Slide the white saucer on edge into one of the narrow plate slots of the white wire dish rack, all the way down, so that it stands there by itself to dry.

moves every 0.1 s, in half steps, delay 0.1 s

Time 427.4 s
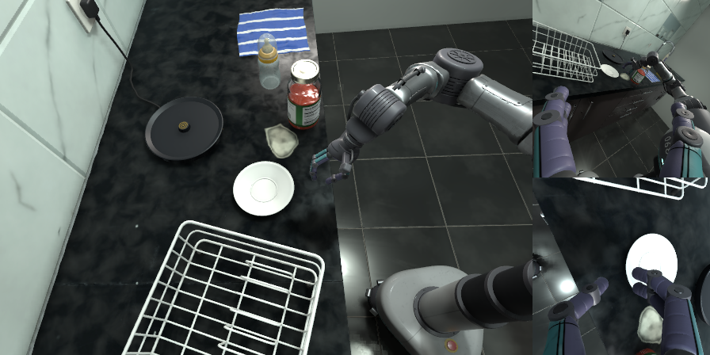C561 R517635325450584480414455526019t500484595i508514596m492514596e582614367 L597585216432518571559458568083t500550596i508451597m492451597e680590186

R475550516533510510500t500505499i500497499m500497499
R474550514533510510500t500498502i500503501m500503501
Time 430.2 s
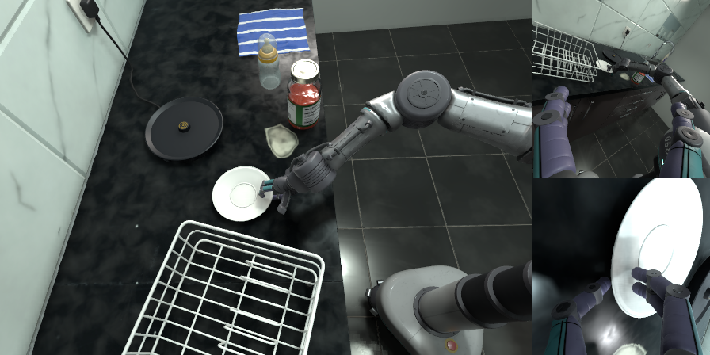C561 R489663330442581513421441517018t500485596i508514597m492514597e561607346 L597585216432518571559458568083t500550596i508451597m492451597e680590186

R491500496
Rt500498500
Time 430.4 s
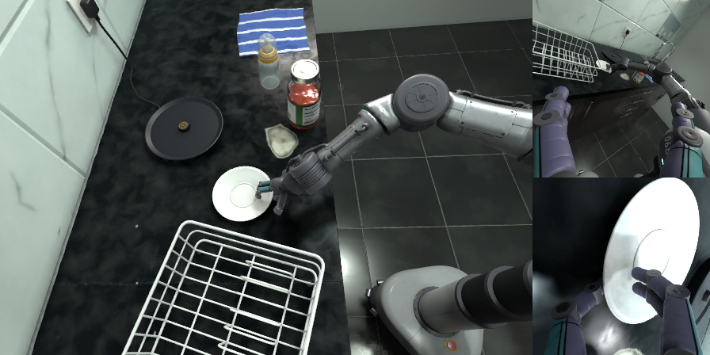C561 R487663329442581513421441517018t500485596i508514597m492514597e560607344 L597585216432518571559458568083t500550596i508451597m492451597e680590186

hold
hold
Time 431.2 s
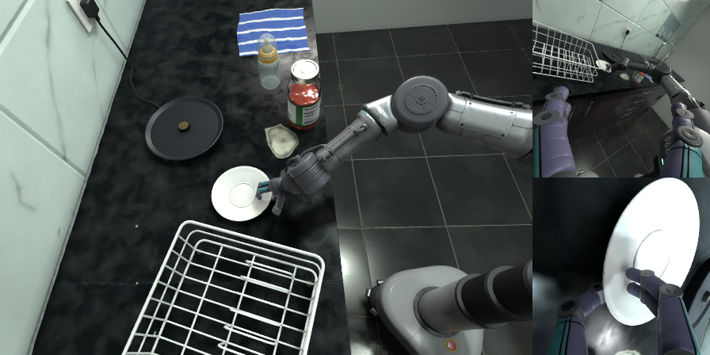C561 R487663329442581513421441517007t500490596i508509597m492509597e559607344 L597585216432518571559458568083t500550596i508451597m492451597e680590186

Rt500505500i500495500m500495500
Rt500501499i500499499m500499499
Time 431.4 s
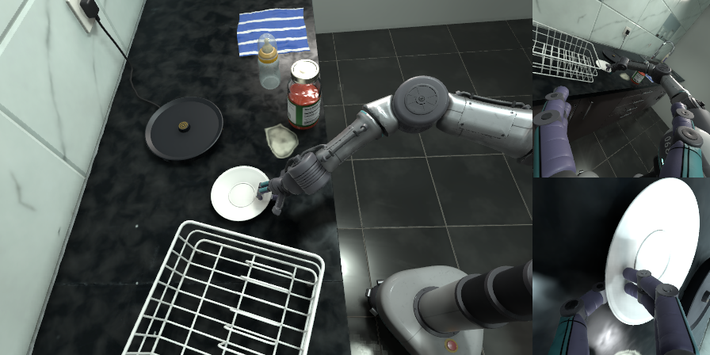C561 R487663329442581513421441517004t500492596i508507597m492507597e559607344 L597585216432518571559458568083t500550596i508451597m492451597e680590186

Rt500512493i500490495m500490495
Rt500522485i500482489m500482489
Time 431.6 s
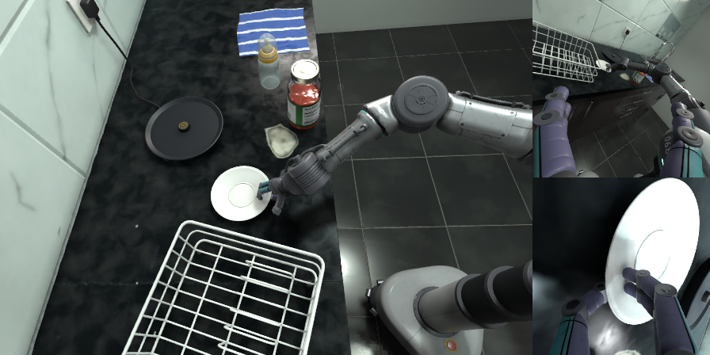C561 R487663329442581513421441517003t500492596i508506597m492506597e559607344 L597585216432518571559458568083t500550596i508451597m492451597e680590186

Rt500526479i500478485m500478485
Rt500525480i500478486m500478486
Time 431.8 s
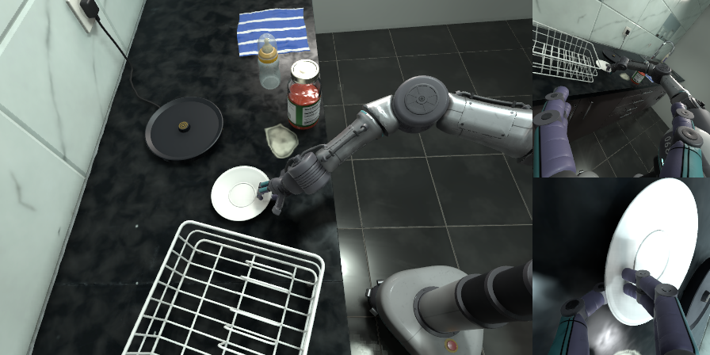C561 R487662329442580513421441517001t500493595i508506596m492506596e559607344 L597585216432518571559458568083t500550596i508451597m492451597e680590186

hold
hold
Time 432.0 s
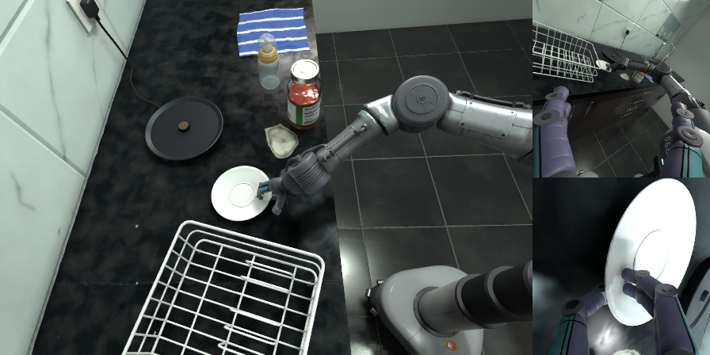C561 R487662329442580513422440517000t500494595i508505596m492506596e559607344 L597585216432518571559458568083t500550596i508451597m492451597e680590186

R500490500497504499500
R500474500497506499500
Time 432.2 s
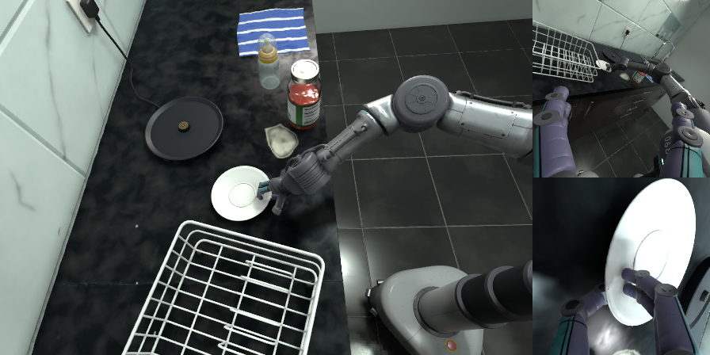C561 R487662329441580513422440517000t500494595i508505596m492505596e559607344 L597585216432518571559458568083t500550596i508451597m492451597e680590186

R503454501496508500500
R502436499492510502500
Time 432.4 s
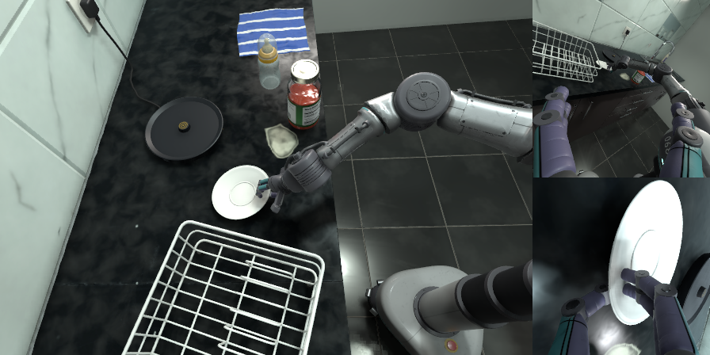C561 R487658329442580513422440520000t500495594i508505596m492505596e560606344 L597585216432518571559458568083t500550596i508451597m492451597e680590186

R501426497490514503500t500522483
R502424495488516504500
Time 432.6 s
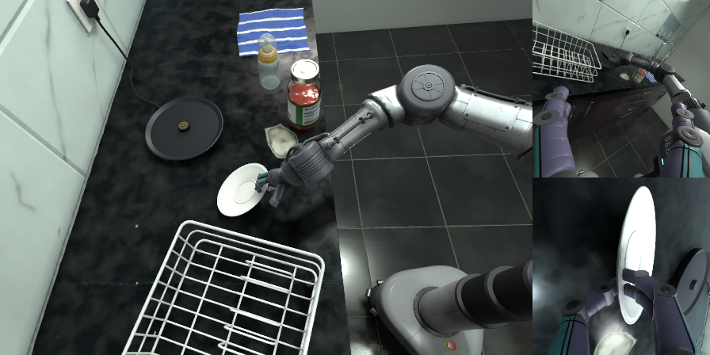C561 R487651329441580513424440526000t500496593i508504596m492504596e561605346 L597585216432518571559458568083t500550596i508451597m492451597e680590186

R503422485486520508500t500520486i500479486m500479486
R505422475484524509500t500519487i500478485m500478485
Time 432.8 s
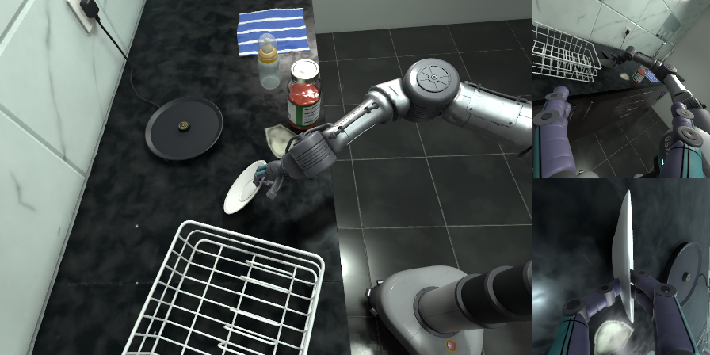C561 R487642328441579513427440533000t500498592i508505596m492505596e562603347 L597585216432518571559458568083t500550596i508451597m492451597e680590186

R503428464482526509500t500518488i500476483m500477484
R504436457482528509500
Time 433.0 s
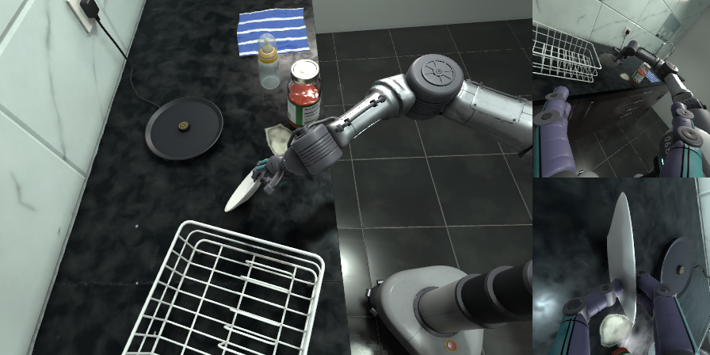C561 R487634325439578514433440544000t500498592i508505597m492505596e562601347 L597585216432518571559458568083t500550596i508451597m492451597e680590186

R507442453480528509500
R508446452481528510500
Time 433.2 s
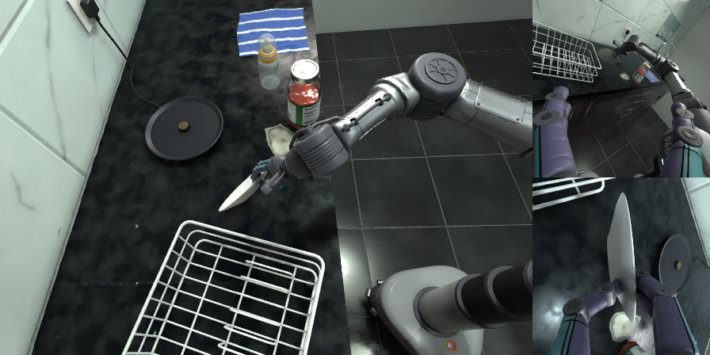C561 R488627320438577515441442555000t500498592i508505597m492505596e561598345 L597585216432518571559458568083t500550596i508451597m492451597e680590186

R508448452481530510500t500517489
R506448452481530510500e489480467
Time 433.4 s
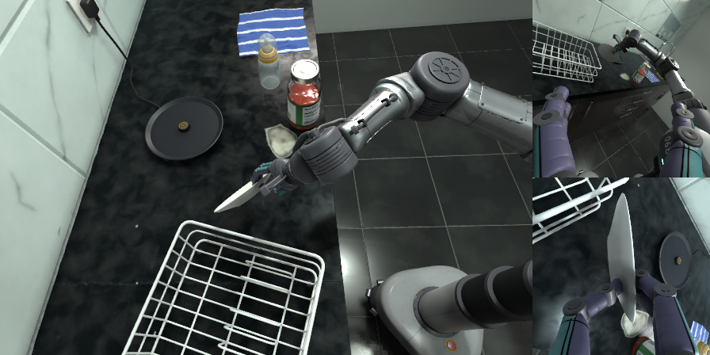C561 R489621315437576516449444566000t500498592i508505597m492505596e560596343 L597585216432518571559458568083t500550596i508451597m492451597e680590186

R506448452481528510500e487482464
R507450453482528509500
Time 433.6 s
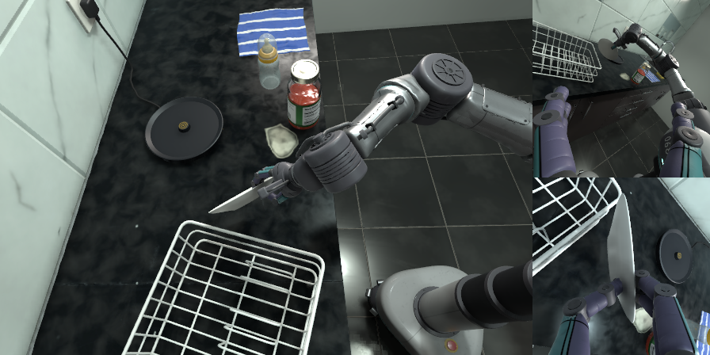C561 R490616309436575517460448575000t500498592i508505597m492505596e559593339 L597585216432518571559458568083t500550596i508451597m492451597e680590186

R507452451482528509500
R508456448481528510500
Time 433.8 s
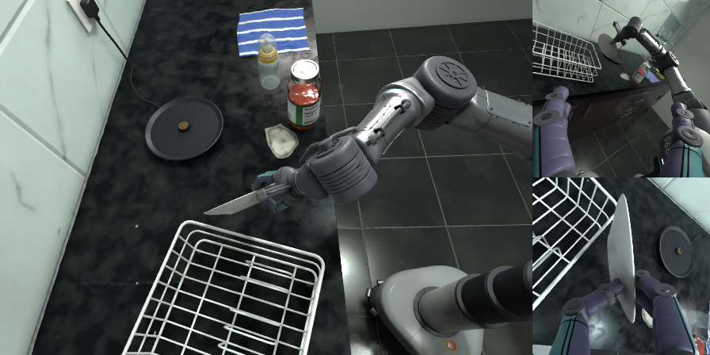C561 R490610304435574519470452582000t500498592i508505597m492505596e558591335 L597585216432518571559458568083t500550596i508451597m492451597e680589186

R507466446481528510500t500517490i500476482m500477483
R509474445481528510500
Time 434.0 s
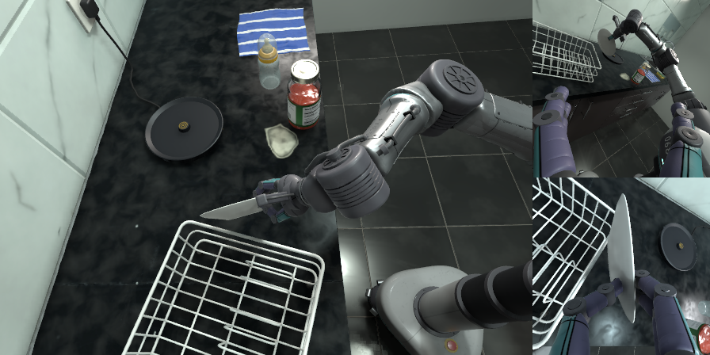C561 R491606298435573521481458588000t500498593i508505597m492505596e557588330 L597585216432518571559458568083t500550596i508451597m492451597e680589186

R510484442481530510500
R508492439481530510500
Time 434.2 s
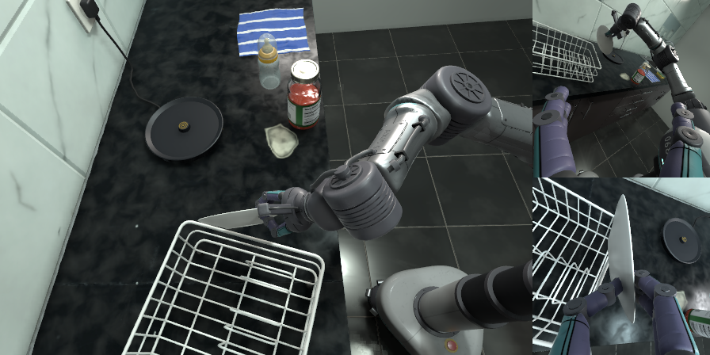C561 R492603292434572522492464593000t500498593i508505597m492505596e557586324 L597585216432518571559458568083t500550596i508451597m492451597e680589186

R509500436481528510500
R510508433480528509500
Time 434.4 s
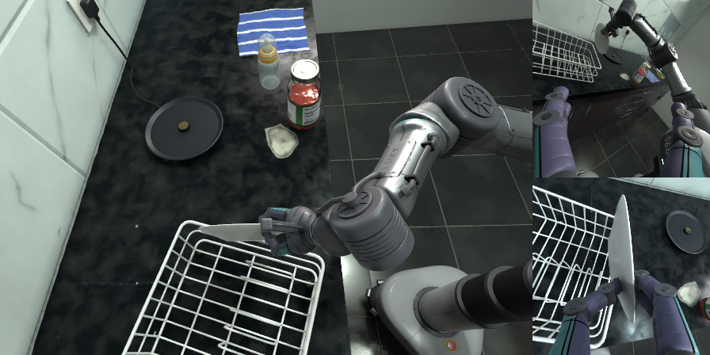C561 R493603285434571525504471596000t500498593i508505597m492505596e556585318 L597585216432518571559458568083t500550596i508451597m492451597e680589186

R509512432480528509500t500516490i500475481
R510514433482528509500
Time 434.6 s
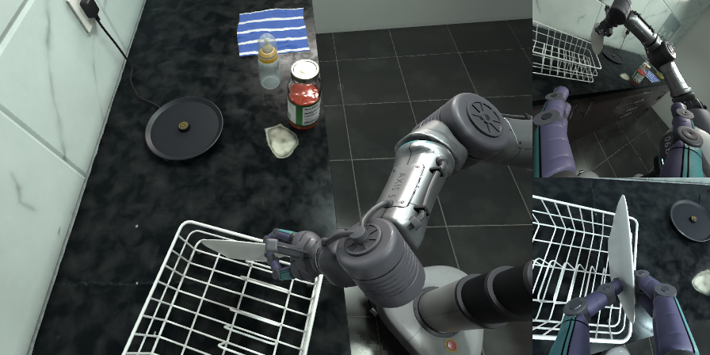C561 R494604278435571526516479596000t500498593i508505597m492505596e556585311 L597585216432518571559458568083t500550596i508451597m492451597e680589186

R508512448486522508500
R507508462489516506500
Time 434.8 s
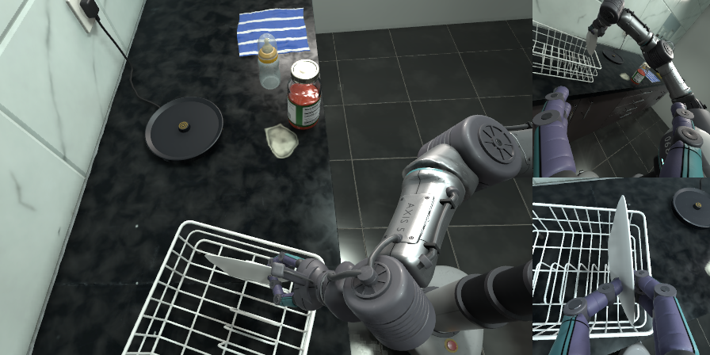C561 R495606271435571528526486596000t500498593i508505597m492505596e557585303 L597585216432518571559458568083t500550596i508451597m492451597e680589186

R503504480493508504500
hold
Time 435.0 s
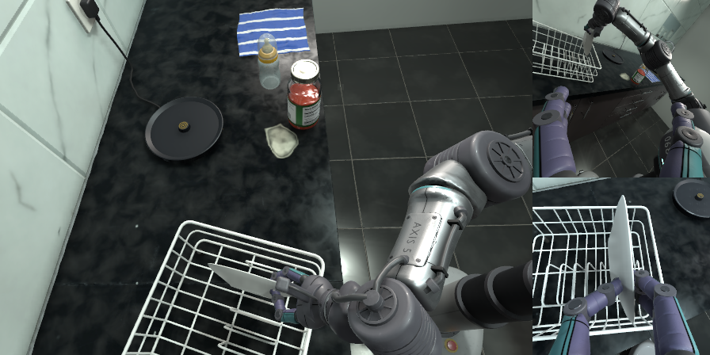C561 R496606267435570529531490595000t500498593i508505597m492505596e558586298 L597585216432518571559458568083t500550596i508451597m492451597e680589186

hold
R501498502t500515491i500475480m500476482
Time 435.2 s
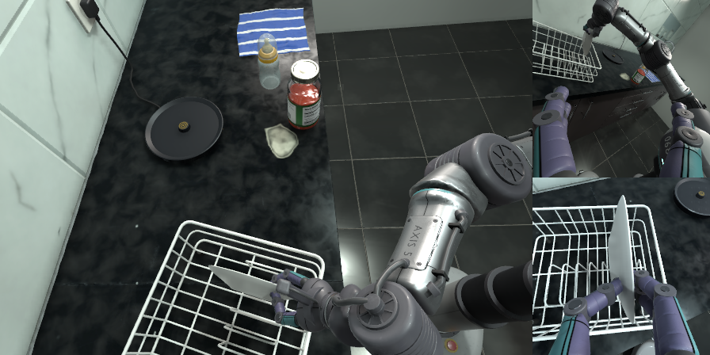C561 R496607267435571529531490595000t500498593i508505597m492505596e558587297 L597585216432518571559458568083t500550596i508451597m492451597e680589186

R500500500
R499514498503500501500
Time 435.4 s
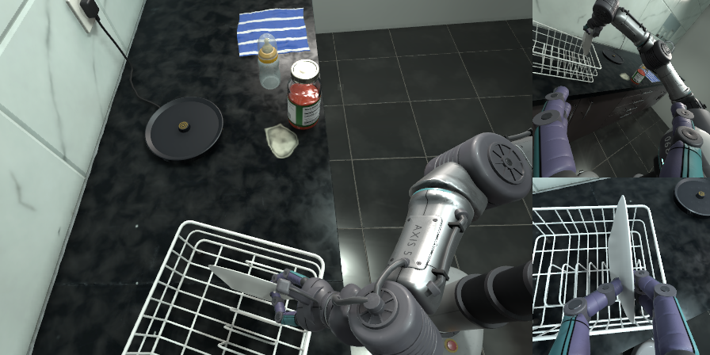C561 R496606267435571529531490595000t500498593i508505597m492505596e558586297 L597585216432518571559458568083t500550596i508451597m492451597e680589186

R498530496504498500500e494520501
R498542501e489524513
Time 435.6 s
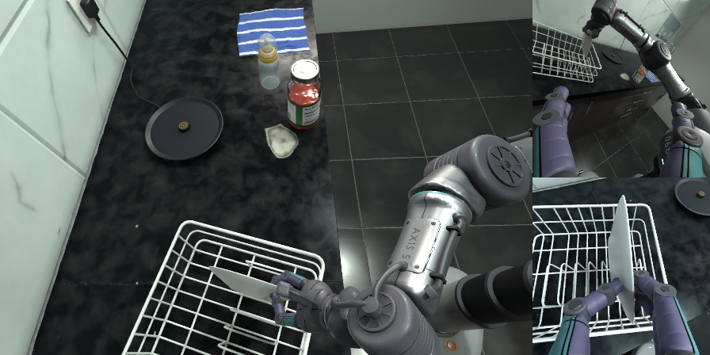C561 R496609267435570529531489594000t500498593i508505597m492505596e558587297 L597585216432518571559458568083t500550596i508451597m492451597e680589186

R501550506
R503552510
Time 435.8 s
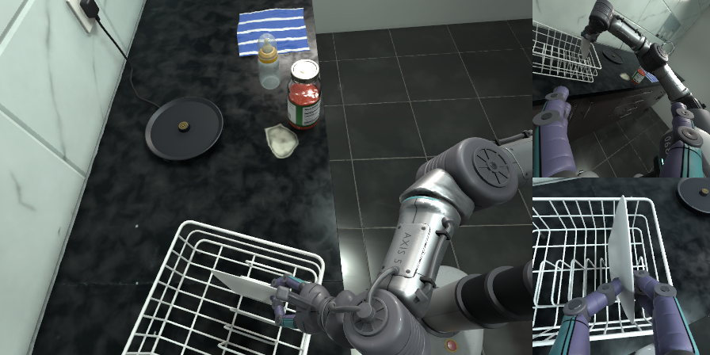C561 R495614267435570529530488595000t500498593i508505597m492505596e557590298 L597585216432518571559458568083t500550596i508451597m492451597e680590186

R504552512
R504552512
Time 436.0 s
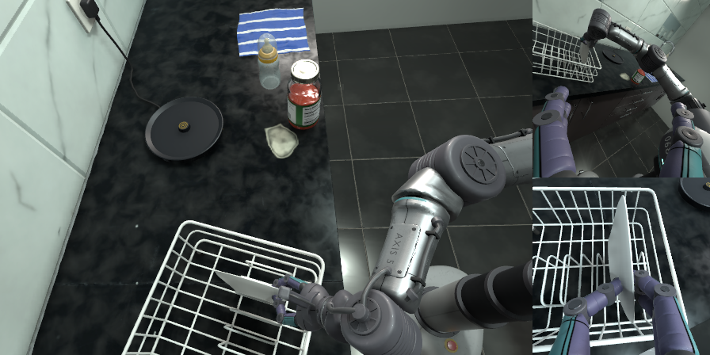C561 R496620268435570529530488595000t500498593i508505597m492505596e556592300 L597585216432518571559458568083t500550596i508451597m492451597e680589186

R504548507
R502538504i500475479e494526510
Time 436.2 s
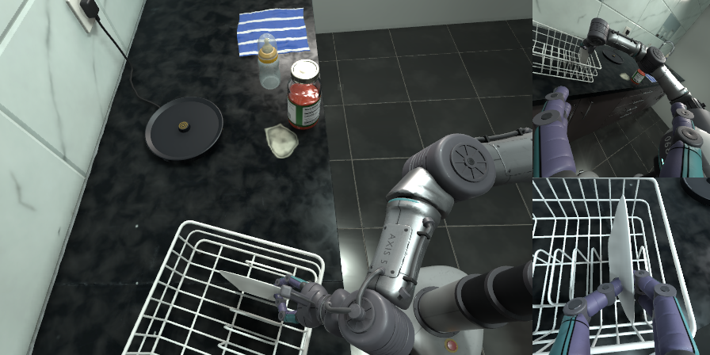C561 R496626269435570529530489595000t500498593i508505597m492505596e555594303 L597585216432518571559458568083t500550596i508451597m492451597e680589186

R502526504e493530508
R501516502e497524506
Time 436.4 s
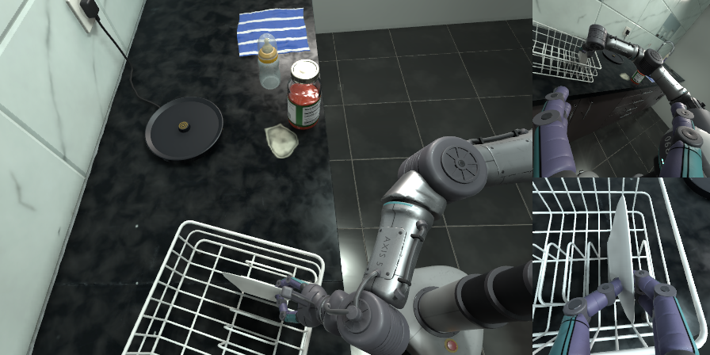C561 R496630269435570529530489595000t500498593i508505597m492505596e554597304 L597585216432518571559458568083t500550596i508451597m492451597e680589186

R501510502
R501506502
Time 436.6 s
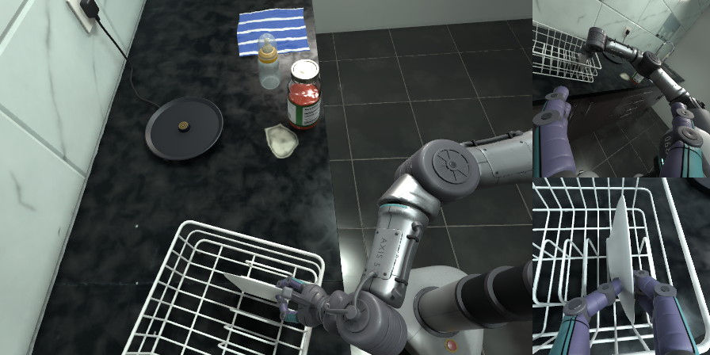C561 R496631269435570529530489595000t500498593i508505597m492505596e553599304 L597585216432518571559458568083t500550596i508451597m492451597e680590186

hold
Ri500474478m500476480
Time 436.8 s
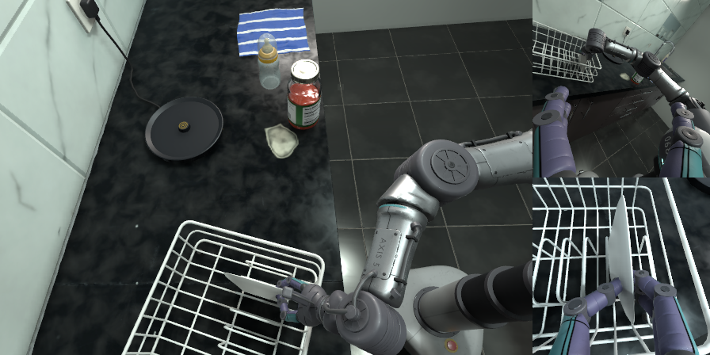C561 R496632270435570529530489595000t500498593i508505597m492505596e553600305 L597585216432518571559458568083t500550596i508451597m492451597e680589186

hold
Rt500512494i500479486m500481487
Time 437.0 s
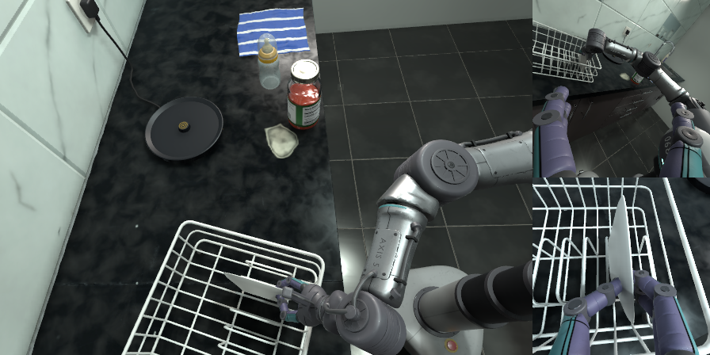C561 R496632270435570529530489595000t500497593i508505597m492504596e553600304 L597585216432518571559458568083t500550596i508451597m492451597e680589186

Rt500504498i500492496m500493497
Rt500500499i500501500m500501500
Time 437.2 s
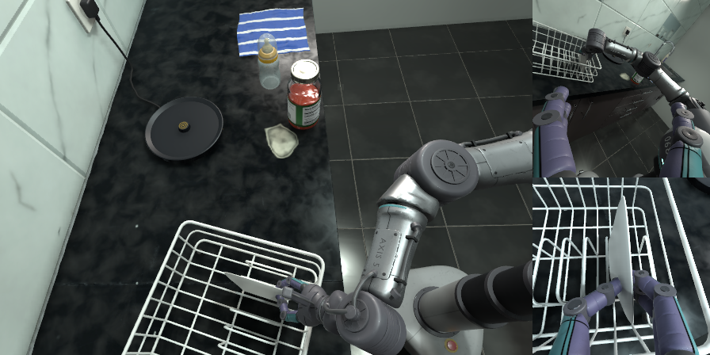C561 R496632270435570529530489595000t500497594i508505597m492504596e553600304 L597585216432518571559458568083t500550596i508451597m492451597e680589186

Rt500499500
Ri500500499m500501500
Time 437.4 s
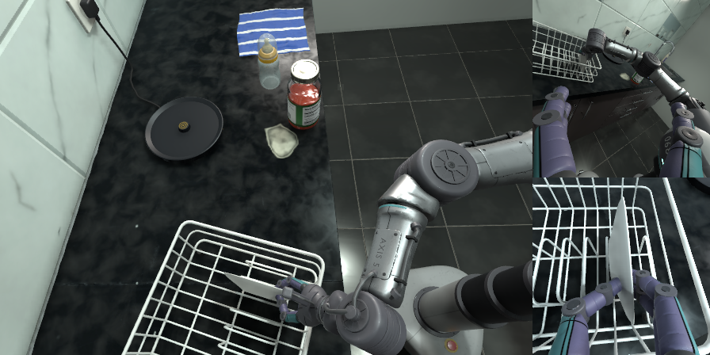C561 R496632270435570529530489595000t500496593i508507597m492506597e553600304 L597585216432518571559458568083t500550596i508451597m492451597e680589186

Rt500499500i500500499
Rt500497500i500502499m500502499
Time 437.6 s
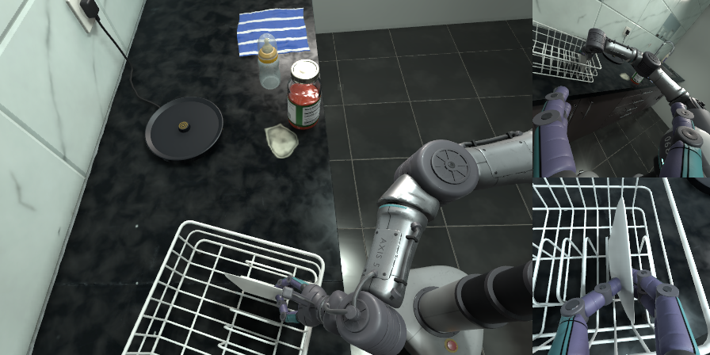C561 R496632269435570529530489595000t500495594i508507597m492507597e553600304 L597585216432518571559458568083t500550596i508451597m492451597e680589186

Rt500491501i500508499m500508499
Rt500485502i500511500m500511500
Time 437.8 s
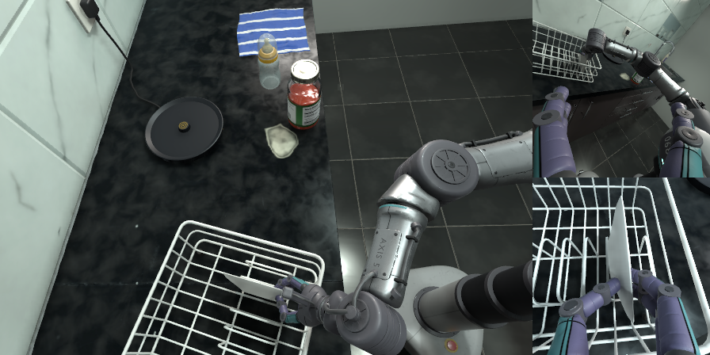C561 R496632269435570529530489595003t500494594i508508596m492508596e553600304 L597585216432518571559458568083t500550596i508451597m492451597e680589186

Rt500486502i500511501m500511501
Rt500491501
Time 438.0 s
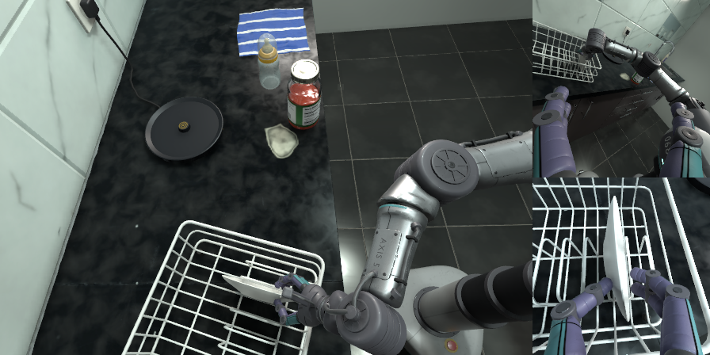C561 R496632270435570529530489595019t500485595i508515596m492515596e553600304 L597585216432518571559458568083t500550596i508451597m492451597e680589186

Rt500497501m500504500
R502498499
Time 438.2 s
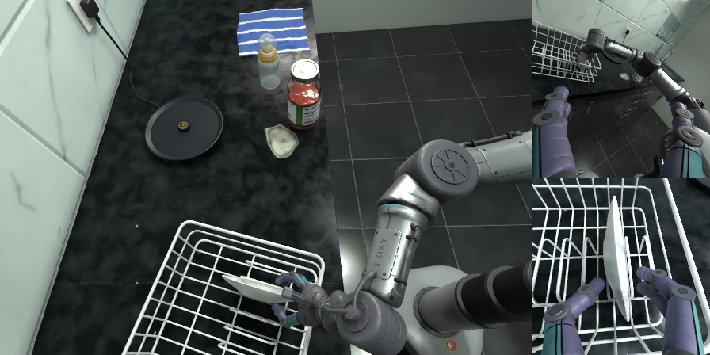C561 R496632270435570529530489595028t500479596i508519597m492519597e553600304 L597585216432518571559458568083t500550596i508451597m492451597e680589186

R509488495
R517476493e500498504
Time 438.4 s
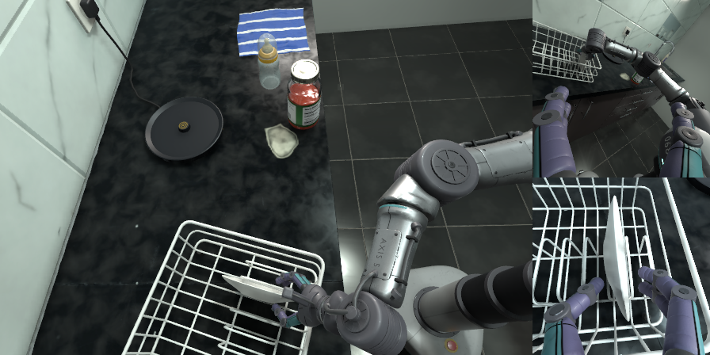C561 R497631269435570529530488595029t500479596i508520597m492520597e553600304 L597585216432518571559458568083t500550596i508451597m492451597e680589186

R526460488
R531444486
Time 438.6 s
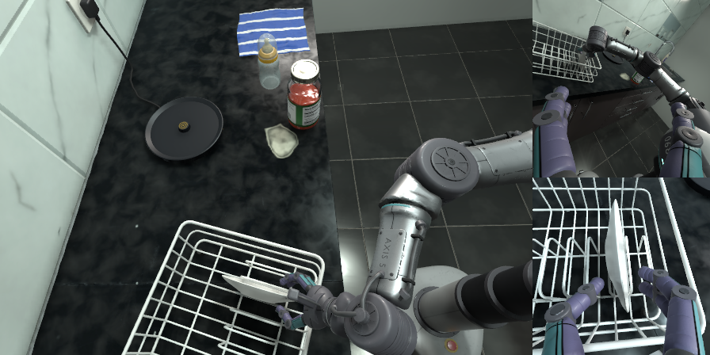C561 R499628268435570529530489595029t500479596i508520597m492520597e553599305 L597585216432518571559458568083t500550596i508451597m492451597e680589186

R534432484
R534428486
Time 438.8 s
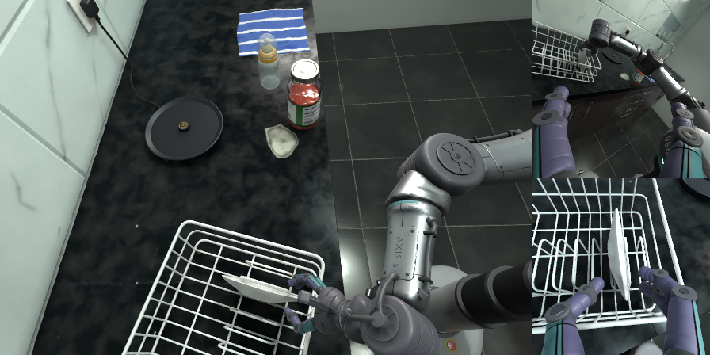C561 R502621267435570529530489595029t500479596i508520597m492520597e554597305 L597585216432518571559458568083t500550596i508451597m492451597e680589186

R527438490
R519456492
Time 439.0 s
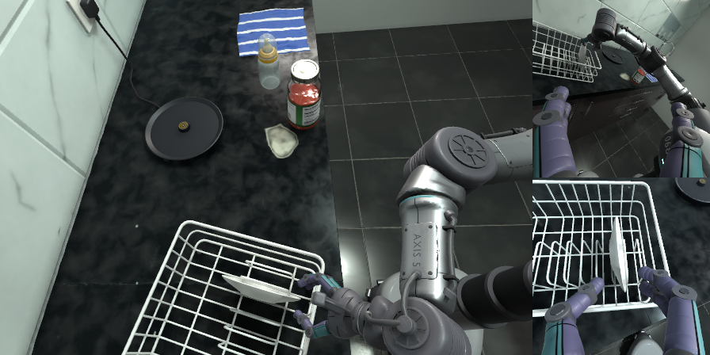C561 R506614265435570529530489595029t500479596i508520597m492520597e555593304 L597585216432518571559458568083t500550596i508451597m492451597e680589186

R509478495
R502492499
